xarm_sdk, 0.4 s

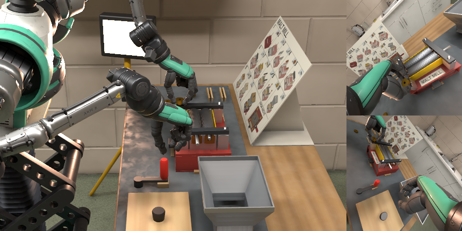R 415 -270 203, 0 0 -100, 82 57 0, 18, tips 15 31 124, 23 63 125, 6 64 125, -10 40 66, -21 39 60. L 456 68 148, -2 -2 -100, -100 1 2, 16, tips 16 -29 123, 24 -59 125, 6 -61 125, -9 -40 62, -20 -39 56. Base. Camera 386 -1298 858, 3 87 -49, 100 -4 0
right.set_servo_cartesian([414.5, -269.6, 203.0, -179.9, -0.2, 124.5])
right.set_gripper_position(157)
right.move_thumb(15.2, 30.8, 124.3)
right.move_index(23.4, 63.4, 125.0)
right.move_middle(5.7, 63.7, 125.0)
right.move_ring(-10.1, 40.2, 65.9)
right.move_little(-21.1, 38.8, 59.5)
left.set_servo_cartesian([455.8, 68.0, 147.7, 179.0, -1.0, -90.4])
left.set_gripper_position(142)
left.move_thumb(16.4, -29.2, 123.5)
left.move_index(23.9, -59.0, 124.7)
left.move_middle(6.2, -61.4, 124.7)
left.move_ring(-9.4, -40.2, 61.8)
left.move_little(-20.5, -39.4, 55.8)
base.move(0.0, 0.0, 0.0)

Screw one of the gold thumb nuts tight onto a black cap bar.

right.set_servo_cartesian([414.6, -269.6, 202.9, -179.9, -0.1, 124.5])
right.set_gripper_position(162)
right.move_thumb(15.2, 31.3, 124.3)
right.move_ring(-10.2, 40.2, 66.0)
right.move_little(-21.6, 38.7, 59.9)
left.set_servo_cartesian([455.4, 68.7, 148.2, 180.4, -1.2, -136.6])
left.set_gripper_position(12)
left.move_thumb(16.3, -48.2, 117.4)
left.move_index(22.1, -49.8, 121.2)
left.move_middle(5.9, -51.6, 120.8)
left.move_ring(-10.0, -40.6, 57.6)
left.move_little(-20.7, -40.0, 52.9)
